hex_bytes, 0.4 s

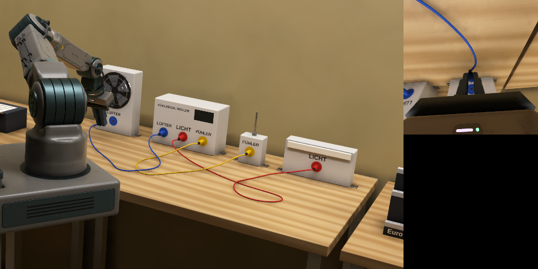R -290 627 2253, 17 91 38, -90 0 43, 11. Base. Camera 684, 3 27 96, 100 -9 0

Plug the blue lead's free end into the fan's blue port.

7677F1856800800800FF5800800800
